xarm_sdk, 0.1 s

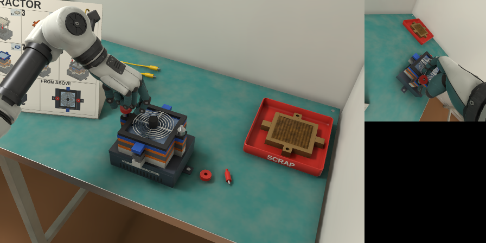R 453 -383 145, 0 0 -100, 26 -97 0, 40, tips 15 19 124, 24 74 125, 6 74 125, -10 40 65, -21 39 59. Base. Camera -126 -735 733, 68 25 -69, 39 -92 6
arm.set_servo_cartesian([453.3, -383.4, 144.6, -179.9, 0.0, 15.1])
arm.set_gripper_position(354)
arm.move_thumb(15.0, 19.3, 124.0)
arm.move_index(23.5, 74.4, 125.1)
arm.move_middle(6.4, 74.2, 125.3)
arm.move_ring(-9.9, 39.9, 65.4)
arm.move_little(-21.4, 39.0, 59.1)
base.move(0.0, 0.0, 0.0)

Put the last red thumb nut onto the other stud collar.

arm.set_servo_cartesian([453.6, -383.1, 150.4, -179.9, 0.0, 15.1])
arm.set_gripper_position(343)
arm.move_thumb(15.0, 22.4, 124.0)
arm.move_index(23.5, 73.4, 125.1)
arm.move_middle(6.5, 72.8, 125.3)
arm.move_ring(-9.9, 40.5, 65.8)
arm.move_little(-21.3, 39.1, 59.2)
